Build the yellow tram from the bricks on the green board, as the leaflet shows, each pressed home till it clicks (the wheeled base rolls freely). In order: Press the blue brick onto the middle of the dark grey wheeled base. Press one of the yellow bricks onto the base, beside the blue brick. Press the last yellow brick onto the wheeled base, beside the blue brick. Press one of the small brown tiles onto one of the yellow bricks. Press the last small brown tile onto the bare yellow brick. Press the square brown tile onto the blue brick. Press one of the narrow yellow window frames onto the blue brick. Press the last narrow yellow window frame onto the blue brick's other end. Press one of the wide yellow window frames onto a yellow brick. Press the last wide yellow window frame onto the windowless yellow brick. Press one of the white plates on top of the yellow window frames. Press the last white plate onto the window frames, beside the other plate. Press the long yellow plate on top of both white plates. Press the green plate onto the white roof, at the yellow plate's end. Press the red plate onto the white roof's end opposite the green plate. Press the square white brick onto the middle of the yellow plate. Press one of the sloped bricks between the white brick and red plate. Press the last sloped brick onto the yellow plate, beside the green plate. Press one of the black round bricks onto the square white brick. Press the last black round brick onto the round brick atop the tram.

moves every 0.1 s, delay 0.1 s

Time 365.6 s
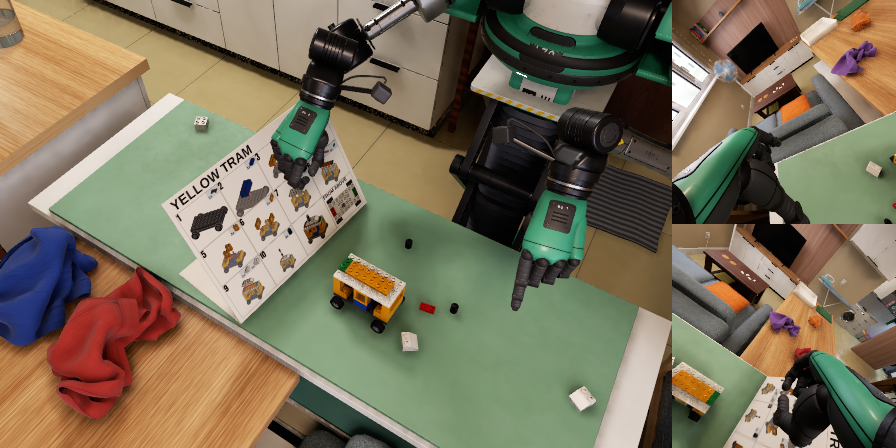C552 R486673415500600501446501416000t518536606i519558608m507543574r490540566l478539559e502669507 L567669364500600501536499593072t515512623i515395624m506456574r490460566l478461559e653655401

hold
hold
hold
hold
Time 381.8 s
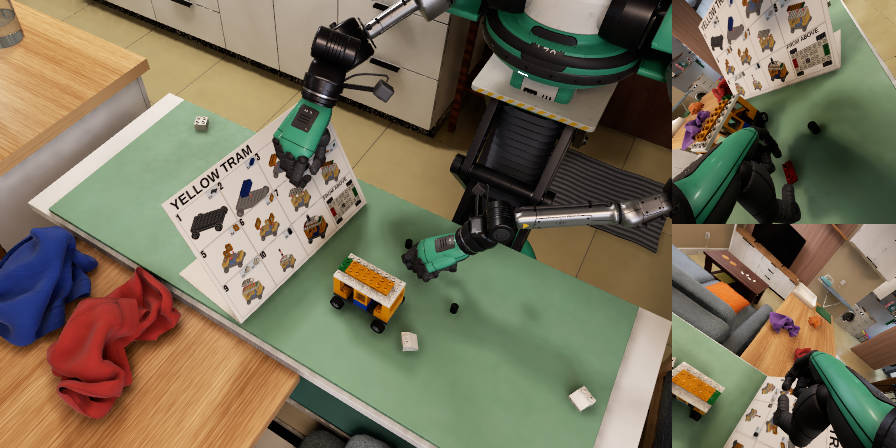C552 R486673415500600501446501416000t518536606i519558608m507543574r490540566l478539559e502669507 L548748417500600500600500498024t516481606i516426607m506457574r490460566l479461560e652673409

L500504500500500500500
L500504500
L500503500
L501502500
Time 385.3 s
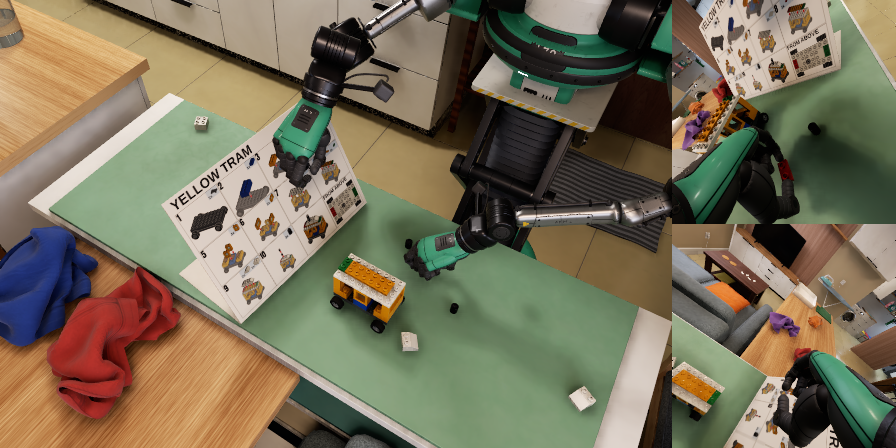C552 R486673415500600501446501416000t518536606i519558608m507543574r490540566l478539559e502669507 L548746417500600500600500498015t517475607i518433608m506457568r490460561l479461555e653673409

hold
Lm500500497r500499498l500499498
Rt512506502i498510506m499501506r500500501
Rt533520500i498534512m498510531r500500517l501499504
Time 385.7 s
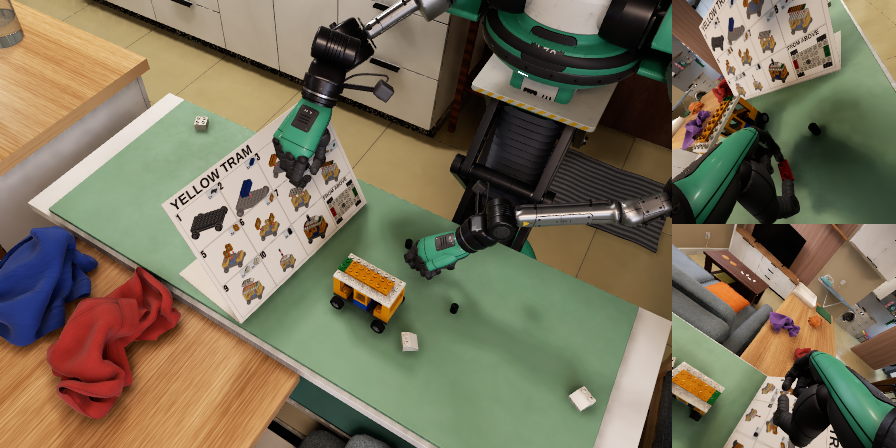C552 R486673415500600501446501416000t518536606i519558608m507543574r490540566l478539559e502669507 L548746417500600500600500498015t518475607i517433608m506457565r491460558l479460553e653673409

Rt544536489i502566502m497552551r496526548l497508529 Lm500499498r499499499l500499499
Rt535548476i507571485m497596531r493578547l488543544
Rt510550467i508550479m500595500r492598517l478576526
Rt495536473i507521485r496576488l483575498 Lm500499500r500499499l500499499
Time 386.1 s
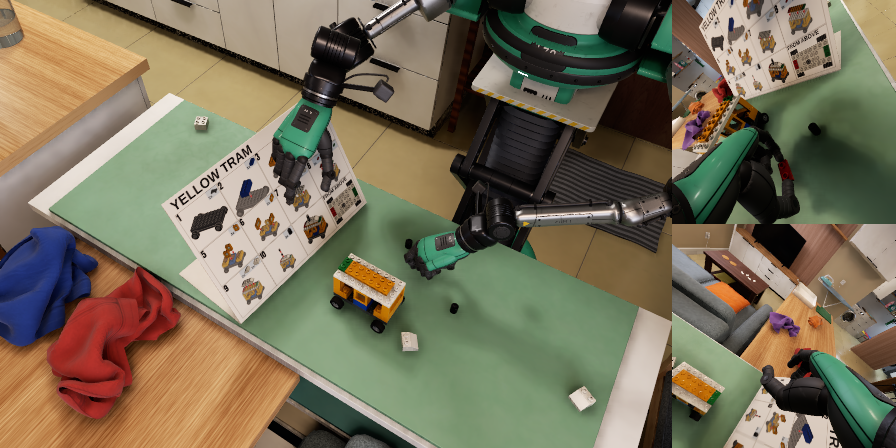C552 R486673415500600501446501416030t567576594i521630609m503613626r485586621l471558600e502669507 L548746417500600500600500498016t517475607i517433608m506456563r490459557l479459552e653673409

Rt489519486i503503497l493540487
Rt494503500i498488511m500501499r500510492l500509493
Rt497486511i491460525m499463517r501481512l500496502 Lr500498499
Rt491471514i491430526m500414506r504434515l506462513
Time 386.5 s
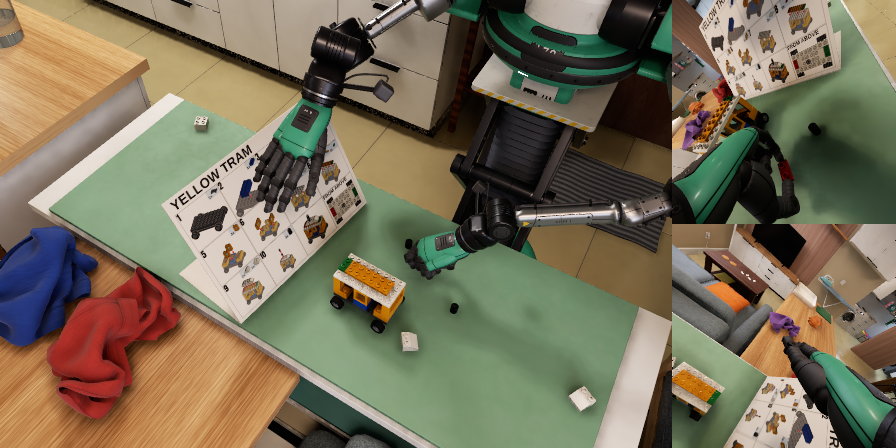C552 R486673415500600501446501416023t558602576i524634606m504646609r482640602l459616592e502669507 L548746417500600500600500498016t517475607i517433608m506455563r490458556l478458551e653673409

Rt479458509i495422513m502405471r507405483l515429494
Rt469456497i499448502m502435453r506424450l517431468
Rt476468493r504465450l507459460
Rm501496487l504490474
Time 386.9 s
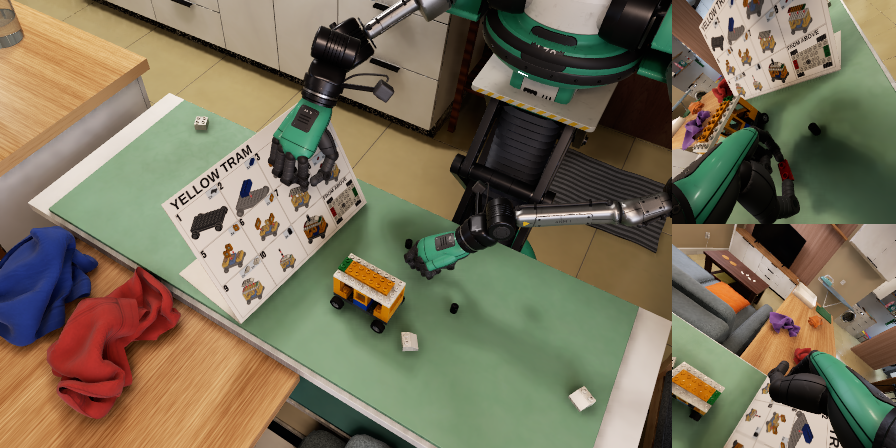C552 R486673415500600501446501416000t532557585i516554626m506545584r489541580l472541579e502669507 L548746417500600500600500498016t517475607i517433608m506455563r490457556l478458551e653673409

Rt493493498i501496499r500500493l504500492
R501501500t496498499m500500496r500500498l501500495
R503505499497499500500t497498499i500497499m500500496l501501496
R505511497494498501500 L500498500
